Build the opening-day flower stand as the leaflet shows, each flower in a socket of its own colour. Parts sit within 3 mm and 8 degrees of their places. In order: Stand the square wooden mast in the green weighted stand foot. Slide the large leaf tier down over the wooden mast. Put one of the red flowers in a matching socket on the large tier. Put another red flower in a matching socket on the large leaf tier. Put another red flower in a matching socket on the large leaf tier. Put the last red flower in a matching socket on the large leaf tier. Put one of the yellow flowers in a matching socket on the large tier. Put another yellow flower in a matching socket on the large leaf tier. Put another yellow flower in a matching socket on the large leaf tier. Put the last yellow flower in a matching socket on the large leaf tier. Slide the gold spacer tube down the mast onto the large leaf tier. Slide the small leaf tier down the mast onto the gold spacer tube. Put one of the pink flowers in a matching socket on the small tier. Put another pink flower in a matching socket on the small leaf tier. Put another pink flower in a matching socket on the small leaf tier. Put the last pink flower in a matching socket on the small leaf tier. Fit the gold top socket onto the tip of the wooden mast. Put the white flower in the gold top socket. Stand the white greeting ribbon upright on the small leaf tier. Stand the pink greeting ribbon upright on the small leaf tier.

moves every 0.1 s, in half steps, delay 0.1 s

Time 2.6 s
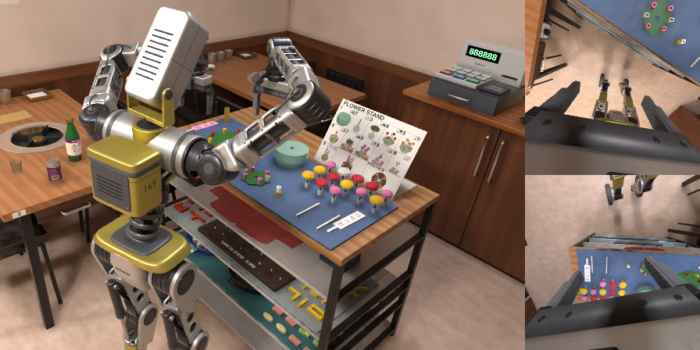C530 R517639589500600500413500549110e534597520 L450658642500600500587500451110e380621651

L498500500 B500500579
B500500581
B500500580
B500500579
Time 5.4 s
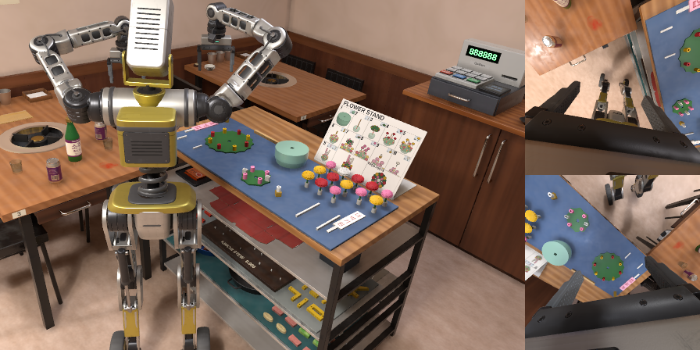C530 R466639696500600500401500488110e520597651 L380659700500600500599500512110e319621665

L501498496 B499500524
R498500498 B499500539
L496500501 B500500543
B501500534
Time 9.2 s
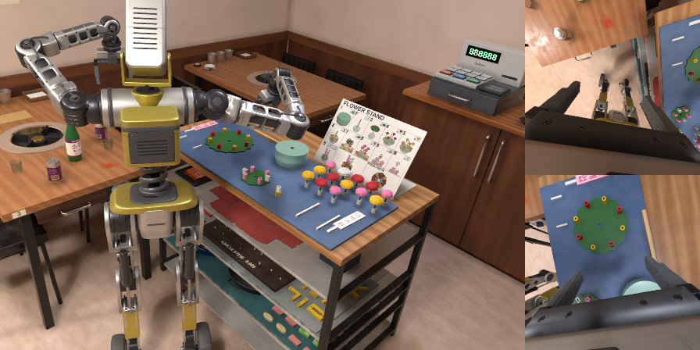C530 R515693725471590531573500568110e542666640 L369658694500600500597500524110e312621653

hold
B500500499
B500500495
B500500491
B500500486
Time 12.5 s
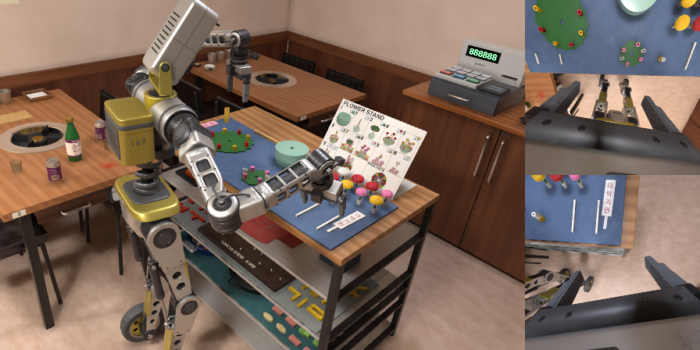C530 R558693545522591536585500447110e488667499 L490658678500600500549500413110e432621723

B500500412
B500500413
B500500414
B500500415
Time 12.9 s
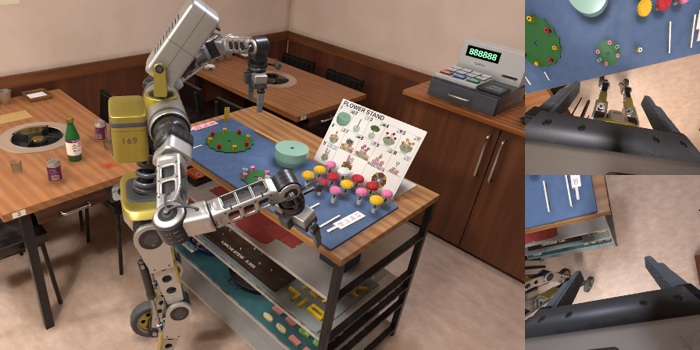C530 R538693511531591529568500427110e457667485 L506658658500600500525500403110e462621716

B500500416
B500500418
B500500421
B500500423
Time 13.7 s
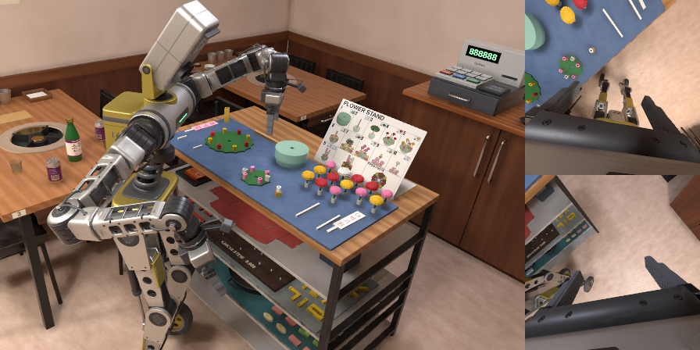C530 R482693468541591512528500404110e398667481 L520658613500600500478500402110e507621684

B500500437
B500500440
B500500444
B500500448
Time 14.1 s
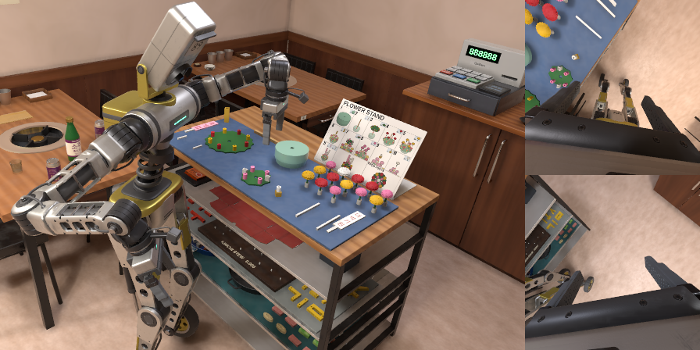C530 R456693459542591504510500400110e374666488 L519658594500600500461500408110e520621666

B500500452
B500500456
B500500461
L500500502 B500500465
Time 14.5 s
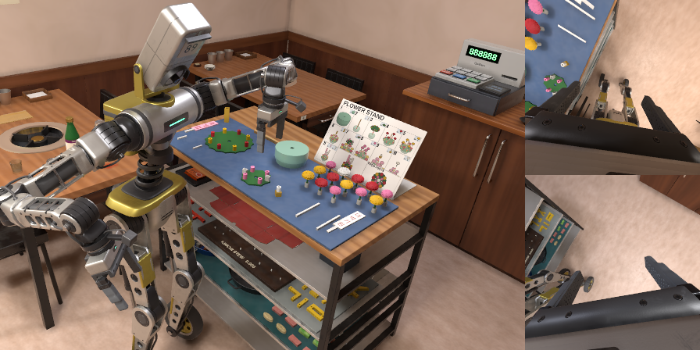C530 R435693456542591498496500400110e358666495 L517658580500600500448500414110e528621651

B500500469
R502500500 B500500473
B500500478
B500500483
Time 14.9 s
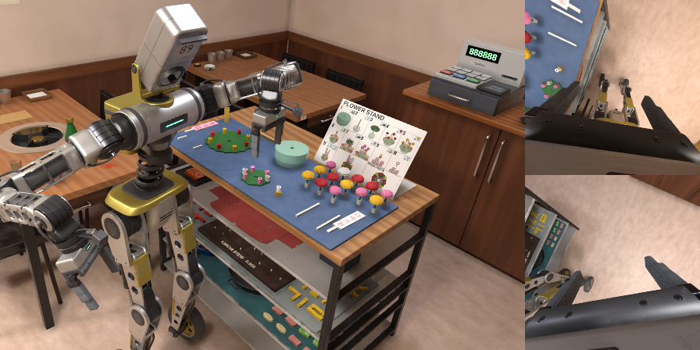C530 R422693455542591495487500401110e347666502 L514658572500600500441500419110e531621641

R502500502 L502500502 B500500488
B500500492
B501500497
B508500500
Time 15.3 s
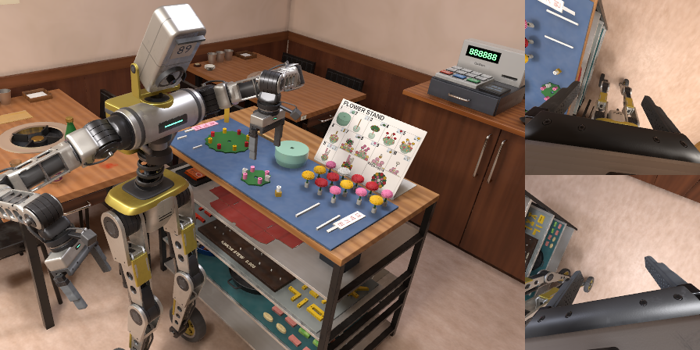C530 R417693455542591493484500401110e343666504 L513658569500600500438500421110e533621637

B522500500
R503502497500498500500 B538500500
B550500500
R503502497 B557500500
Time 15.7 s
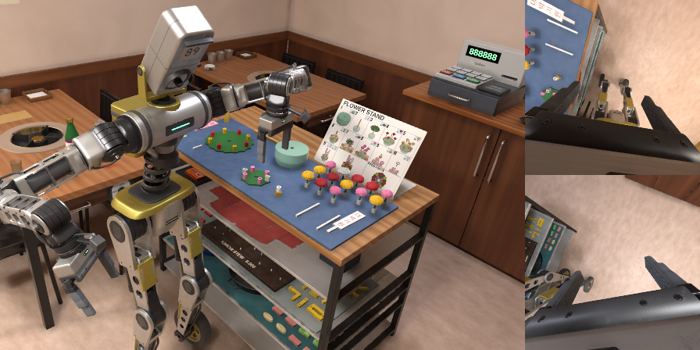C530 R428693446542591493485500401110e354666496 L524658561500600500438500421110e544621628

B559500499
B555500499
B547500500
B535500500
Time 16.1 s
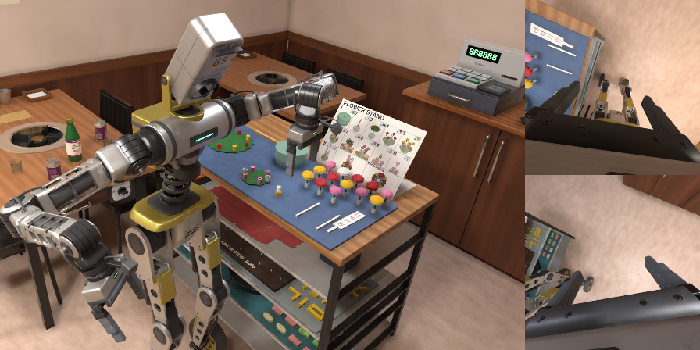C530 R445693433542591494484500401110e369666484 L541659547500600500438500421110e558621616

B520500500
B506500502
B499500511
B498500524
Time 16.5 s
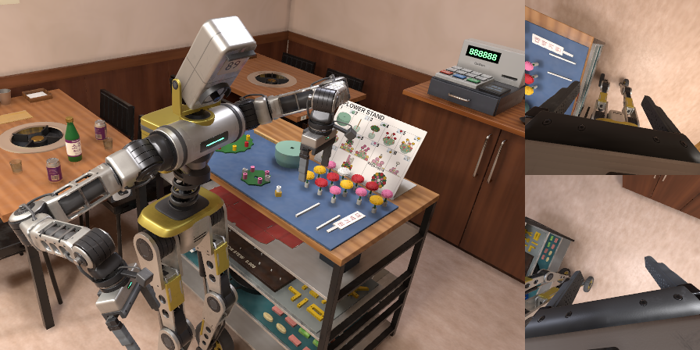C530 R451693428542591494485500401110e377666478 L547658543500600500439500421110e567621610

R502500500 B500500537
R504500499 B501500549
L500500502 B501500559
R502500502 B500500567
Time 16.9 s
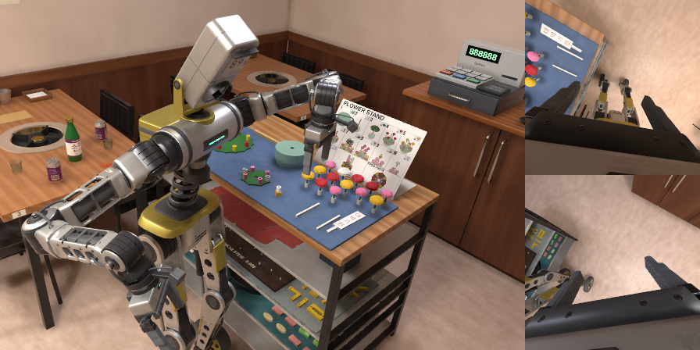C530 R469693429542591499497500400110e388666471 L551658555500600500448500414110e563621621

B500500573
B500500576
B500500577
B500500575
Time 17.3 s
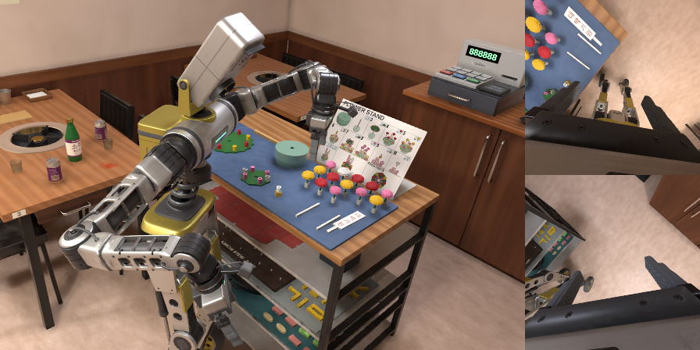C530 R502693437541591508519500402110e412666460 L554658577500600500468500405110e551621644

B500500571
B500500564
L500500500 B500500555
B500500545
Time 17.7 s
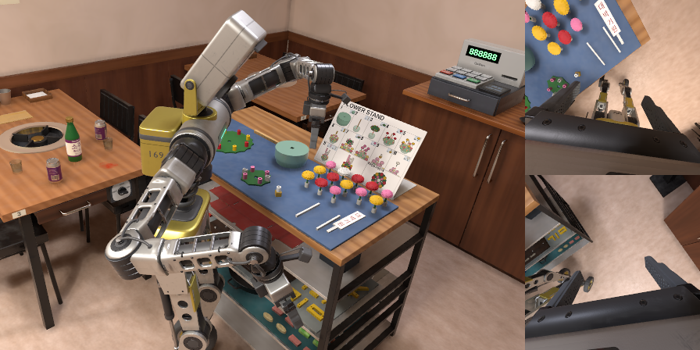C530 R530693450539591516538500408110e439666454 L552658597500600500488500401110e536621663

B500500533
R498500498 L500500498 B500500520
hold
R497500497
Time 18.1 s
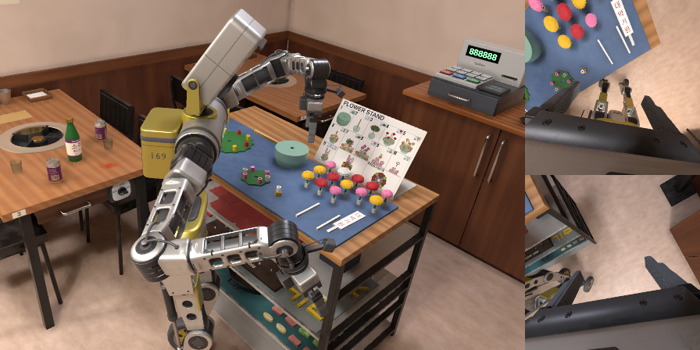C530 R541693457537591519546500411110e452666453 L550658606500600500497500400110e527621671

L502500498
hold
hold
hold
L500500498
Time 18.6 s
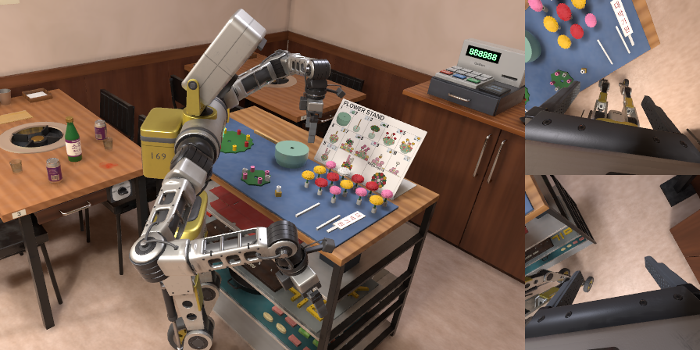C530 R540693456538591519546500411110e452666453 L551658605500600500496500400110e527621671

L497500495496498501500
L493502489493494504500
L488502482489492507500e497498503
L482502473486488509500e497496503
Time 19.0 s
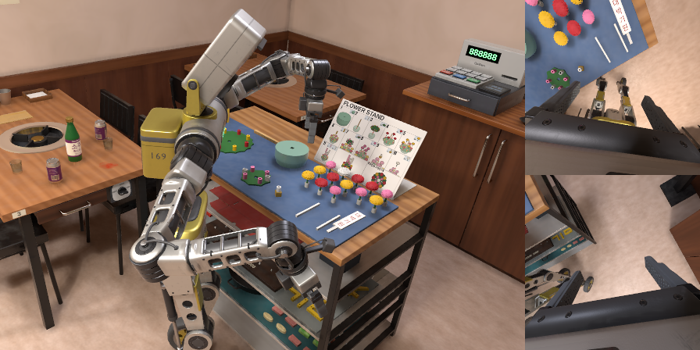C530 R540693456538591519546500411110e452666453 L550659604498600496499496400110e527622671

L478500466480484513500e495498507
L472500459477480515500e495500507
L469496454474476520500e494498510
L466490446471470525500e492496510
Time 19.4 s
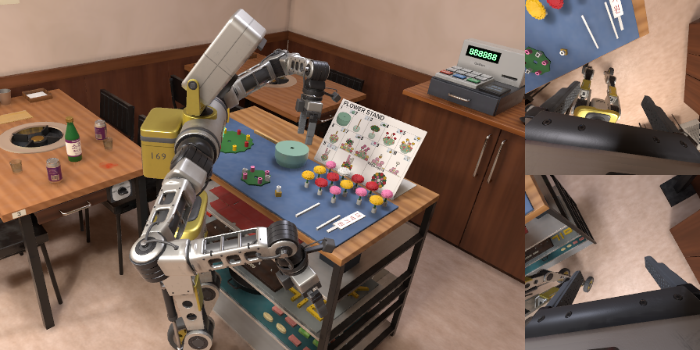C530 R540693456538591519546500411110e452666453 L545659596490598481513482402110e526621672

L462484441468464530500e492500512
L461476437465460536500e492502512
L461466435464456543500e491500514
L465456434464452549500e489500515
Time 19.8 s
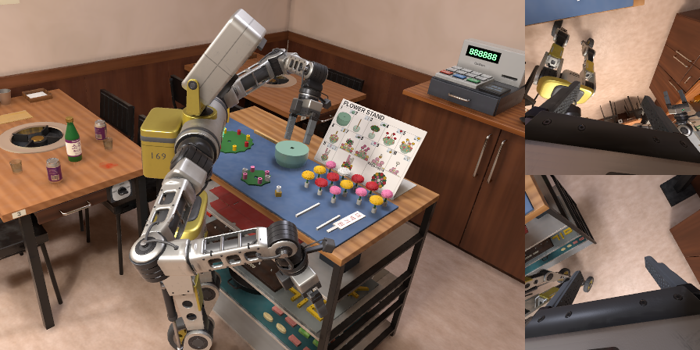C530 R540693456538591519546500411110e452666453 L537655583477586454544467417110e525621674

L473446434464448557500e489500515
L484434436463444565500e489500515
L495426442465440571500e487500517
L511422448466438579500e487502517
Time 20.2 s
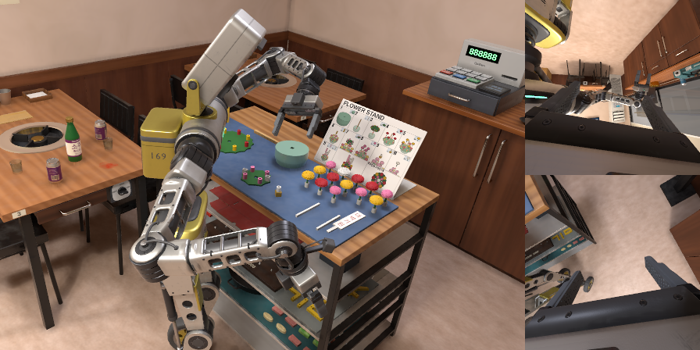C530 R540693456538591519546500411110e452666453 L532642569470558424584479450110e522620677

L529420457466436587500e487502517
L548424469467436593500e487504517
L566432483467434600500e485502518
L584444500468434603500e485502518
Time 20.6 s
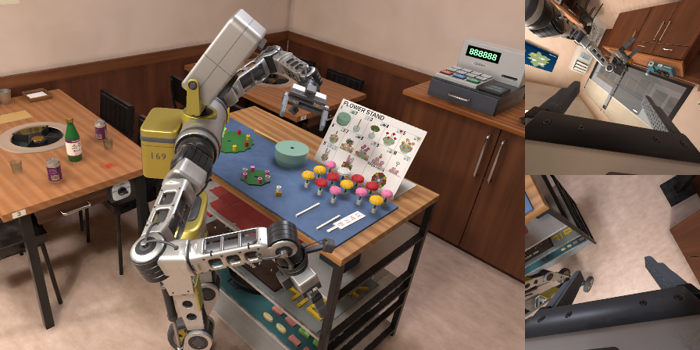C530 R540693456538591519546500411110e452666453 L539626561486521403594534494110e520620680

L598458515466434606500e485502518
L605474530465434608500
L606492544463432611500
L603506559461432609500
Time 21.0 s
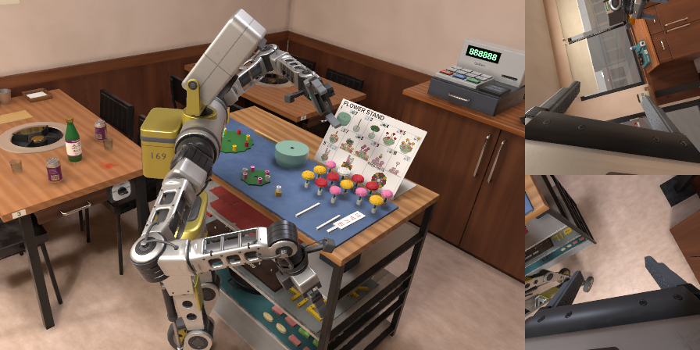C530 R540693456538591519546500411110e452666453 L560618565527501404538592512110e516620684

L594522571458432608500
L581534580455430604500e484490510
L564542586452428599500e483486506
L542548589451428593500e480482504
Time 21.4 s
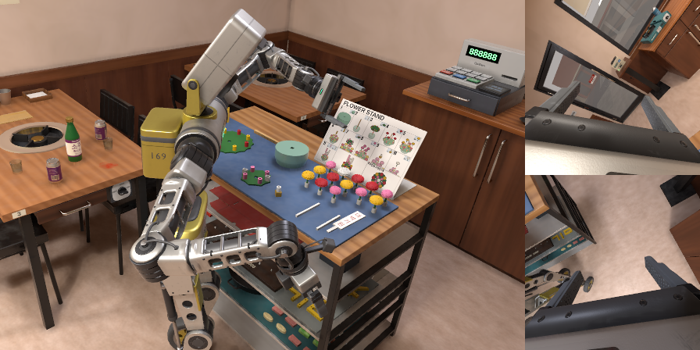C530 R540693456538591519546500411110e452666453 L579624581568513428462590480110e513618686

L522550591454428586500e480480502
L503550589456426579500e480478502
L486550585459426573500e482478500
L471546580463428565500e482478500
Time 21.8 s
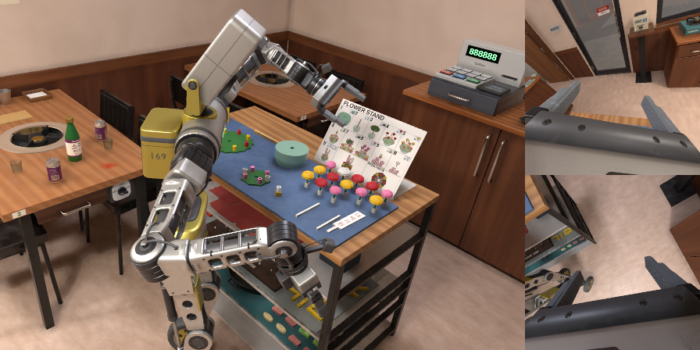C530 R540693456538591519546500411110e452666453 L582635600582541460444541428110e508615688

L457542575468430558500e482478500
L448538571474432551500e482480500
L442534564479436546500e484484500
L439528557484440540500e484484500
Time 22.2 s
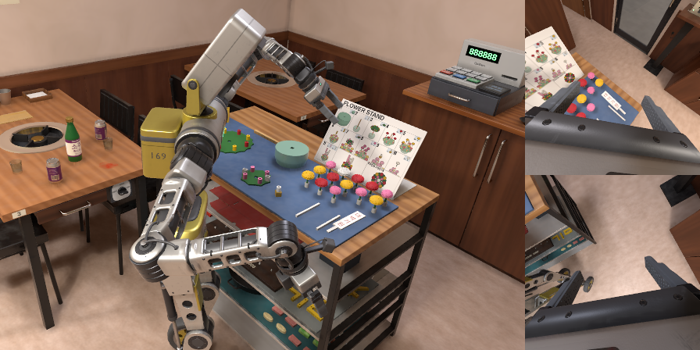C530 R540693456538591519546500411110e452666453 L572644616572568488479505402110e504611688

L438522553487444536500e485486499
L439516546492448530500e485486499
L443512539495454526500
L448508532497462521500
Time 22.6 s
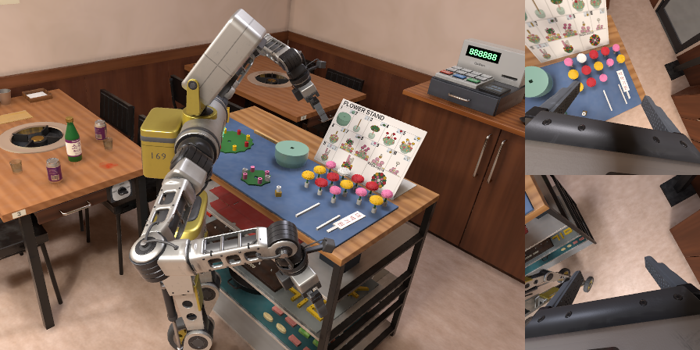C530 R540693456538591519546500411110e452666453 L559648627554584507520496402110e501608689

L455504528498468517500
L462502523501474514500
L469502517501478512500
L478500511502484508500
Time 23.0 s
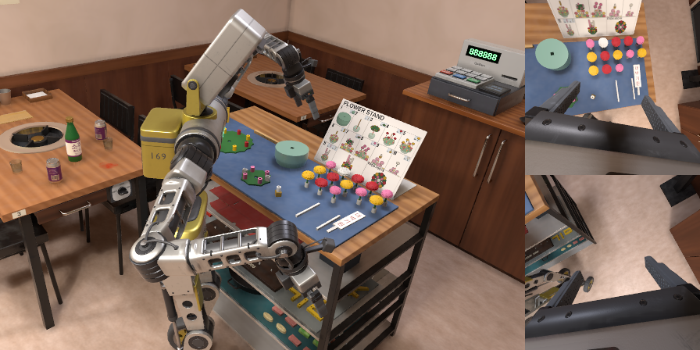C530 R540693456538591519546500411110e452666453 L550649632541590517542499409110e499607689

L487500507501492504500
hold
hold
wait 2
L500492502500500500460
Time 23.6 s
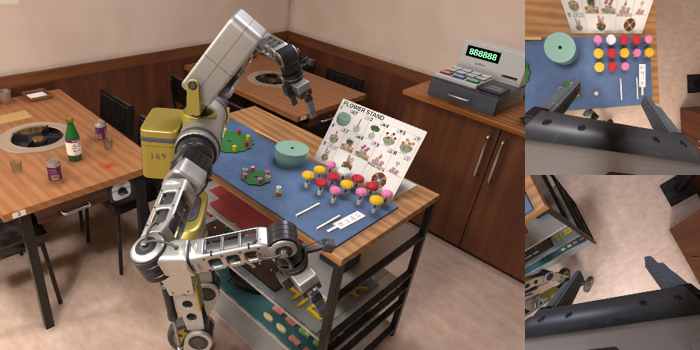C530 R540693456538591519546500411110e452666453 L548649634537591520547500412110e498606689

L499486506500502502460
L497494521501506506460
L494512538503510512460
L493534559502514518463
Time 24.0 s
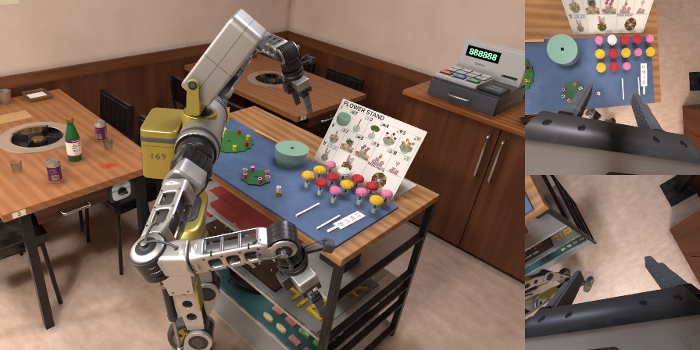C530 R540693456538591519546500411110e452666453 L547648637535592519544502410054e497607690

L491548572503518522500
L490556582506522525500
L488560585506524525500e468562542
L487560587504524526500e467560534
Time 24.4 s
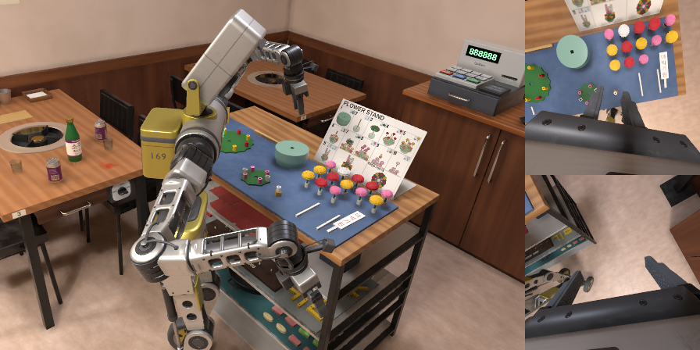C530 R540693456538591519546500411110e452666453 L545658652522596518530511405032e493619699

L487558587506524527500
L487560589506524527500
L487558589506522527500
L487558589506522525500
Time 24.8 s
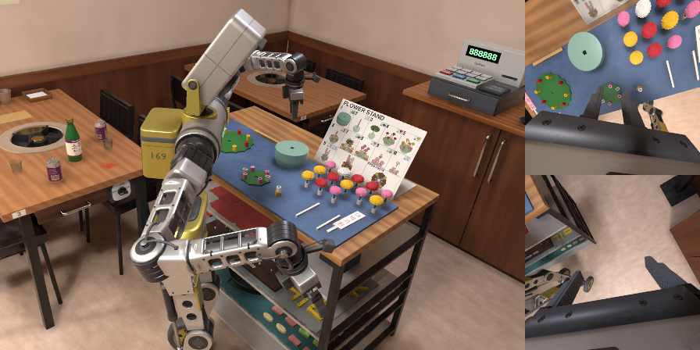C530 R540693456538591519546500411110e452666453 L542671671506598518510517402032e486632706

L489558589506524525500
L489558589506524525500
L489558589506524527500
L487556591506524527500
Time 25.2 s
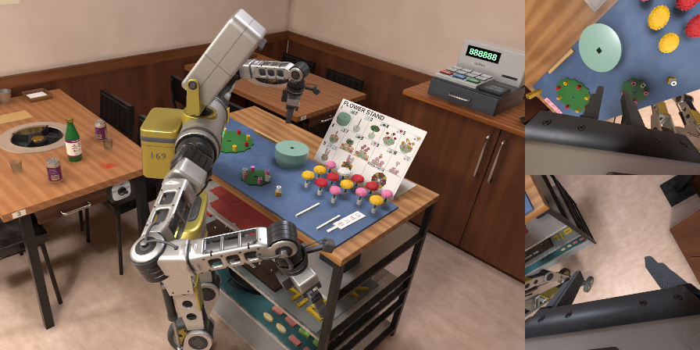C530 R540693456538591519546500411110e452666453 L540684690490597521489520403032e481641708

L489556590506524525500
L489556590506524525500
L489556590506524525500
L491554590506524525500
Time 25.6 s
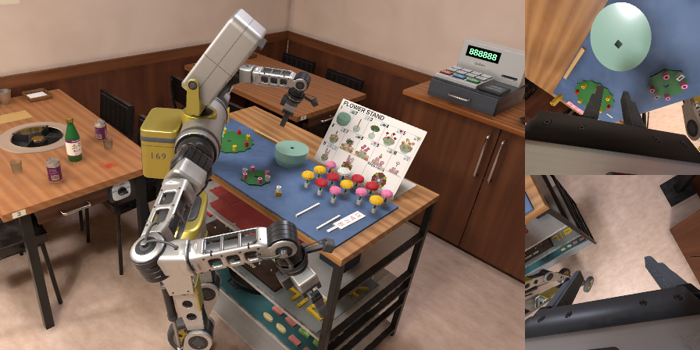C530 R540693456538591519546500411110e452666453 L537696709475593528468519407032e480645709

L491554590508524525500
L491554590508524525500
L494554592506524525500e530508495
L496554591506526525500e535510492
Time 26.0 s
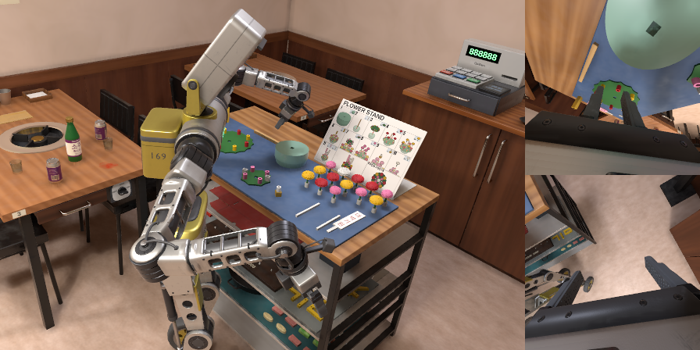C530 R540693456538591519546500411110e452666453 L534709731462585537448513416032e485646708

L493554590506526525500e541516491
L495552589506524525500e548518487
Re500500500 L497554587505524523500e549528483
L500550572504520520500
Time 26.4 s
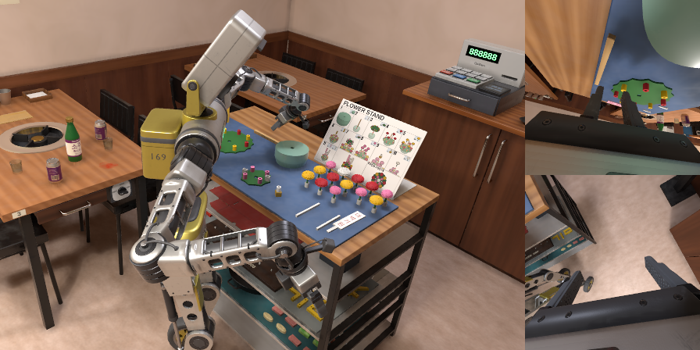C530 R540693456538591519546500411110e452667453 L532721750453575547432504427032e495650705

L500546553503516514500
L504536528503510505500
L504526509502504502500
L504514501
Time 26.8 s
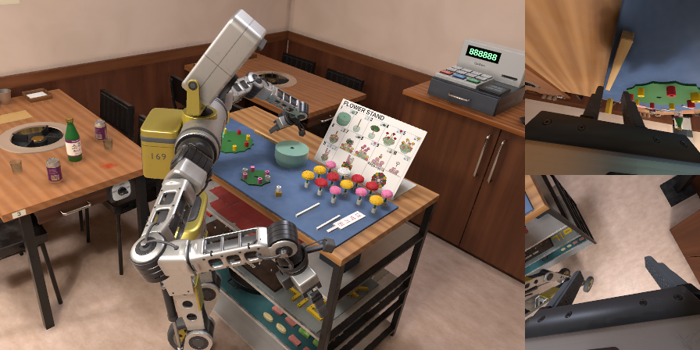C530 R540693456538591519546500411110e452666453 L531728758452571552427500432032e500654702

hold
hold
hold
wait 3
L500510502
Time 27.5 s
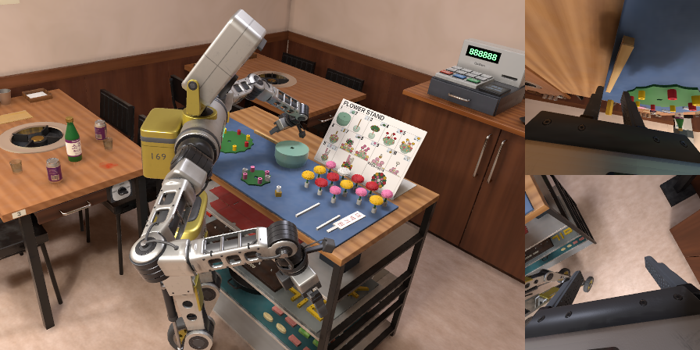C530 R540693456538591519546500411110e452666453 L531729758452570552427500432032e502655702

L500524502498502500500
L500540502
L500548500
L500542500
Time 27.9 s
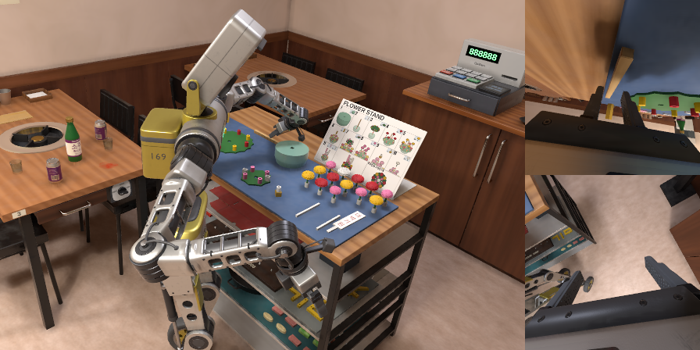C530 R540693456538591519546500411110e452666453 L531735758452571552426499432032e503658700

L500528500
L500514500
hold
hold
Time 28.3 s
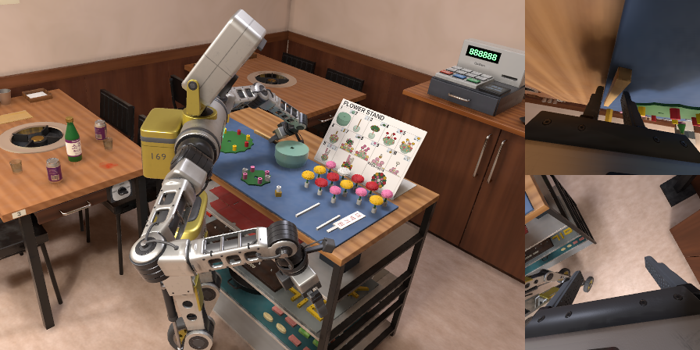C530 R540693456538591519546500411110e452666453 L531741758452571552426499432032e506663698

L500500500500500498475
L500500500
hold
hold
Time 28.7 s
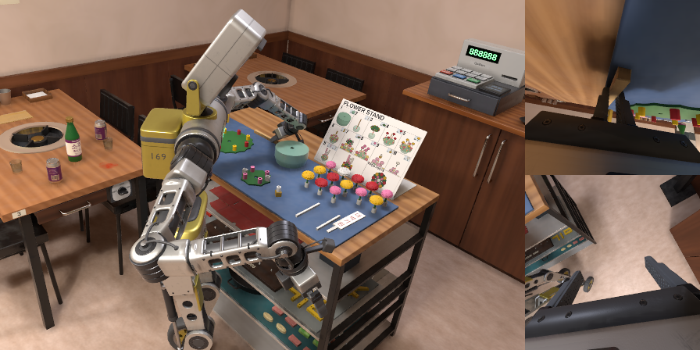C530 R540693456538591519546500411110e452666453 L531741758452571552426500432013e506662698

L500498500500500500494
L500490500500500500494
L500478500
L505464493497500497500
L511452483492500492500
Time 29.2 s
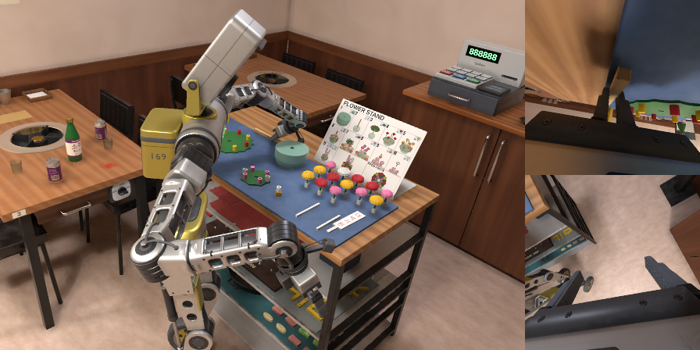C530 R540693456538591519546500411110e452666453 L532738758453571552426500432013e505661699

L516446470484498485500
L520448459477498480500
L523448454474498477500
L523448454474498475500
